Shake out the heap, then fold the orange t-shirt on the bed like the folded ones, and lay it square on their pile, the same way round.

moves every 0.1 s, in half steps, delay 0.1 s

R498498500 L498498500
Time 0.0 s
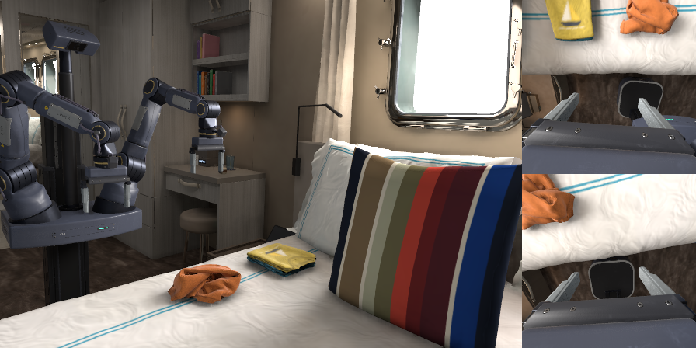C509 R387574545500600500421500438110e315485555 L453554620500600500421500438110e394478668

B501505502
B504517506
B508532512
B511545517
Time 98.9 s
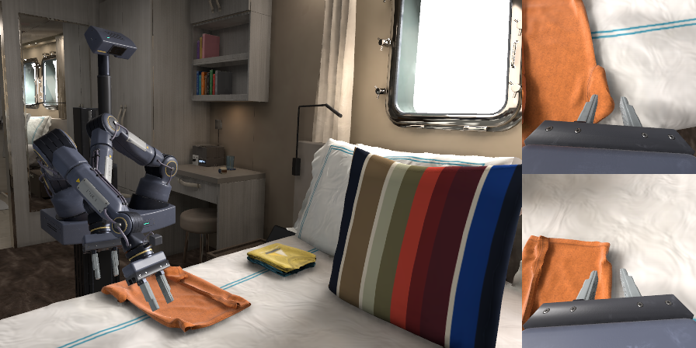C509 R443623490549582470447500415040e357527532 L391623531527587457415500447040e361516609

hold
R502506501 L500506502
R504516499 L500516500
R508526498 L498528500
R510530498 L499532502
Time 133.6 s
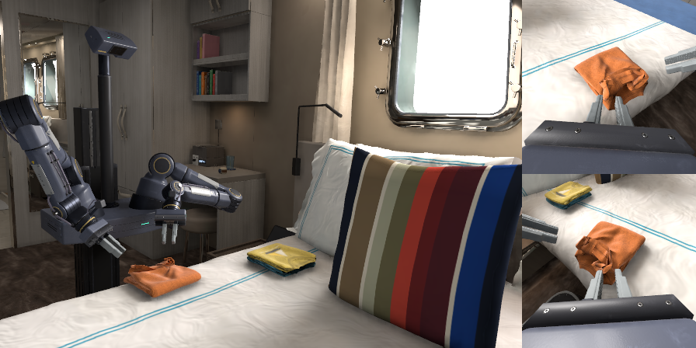C509 R393614558576565496495500400022e329504539 L424614588509564424401500488022e471596687

R517496492499488506500 L509498486506512501500
R522496489498484509500 L512498481510516500500
R530496487499478513500 L515498476515522501500
R533498484500474516500 L516496472516526500500
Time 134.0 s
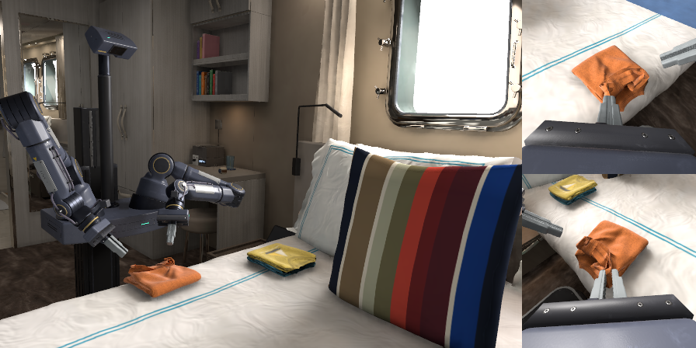C509 R397614556573568503504499400003e328501541 L426614584503569428400501497000e474590685

R529498485499476515500e474512488 L514496474514522499500
R525498484497482511500e487512489 L511496477510520500500
R523498486496486507500e529492509 L508498482508518500500
R526498490498482507500e569472531 L509498479510520500500
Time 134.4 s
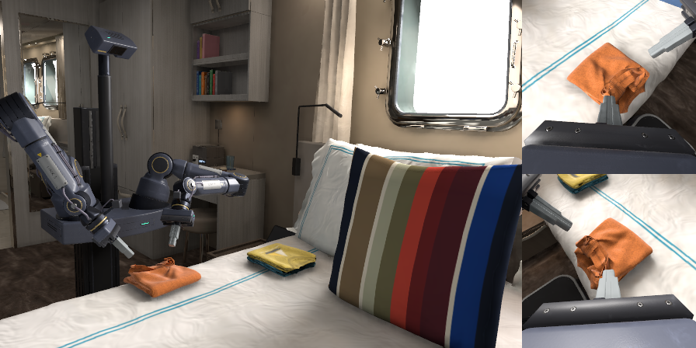C509 R403614552565575512519499402000e325503539 L429614579492575435401500513000e479577681

R531498492498474511500 L512500474512524497500
R533500492497470513500 L513500470512528497500
R532502494497472513500 L511500470510528498500
R534502494497470511500 L513500468510530498500
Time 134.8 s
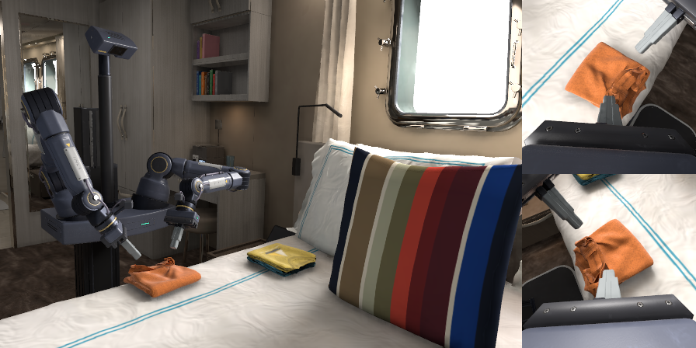C509 R410614550556580522537500407000e340497546 L431614573482580443405500530000e481569675

R534502496494468510500 L511502469509532496500e500492459
R534510498494466510500 L509508469507534494500
R537520501494464508500 L507518468507536494500
R538528503495464505500 L505528468507536496500
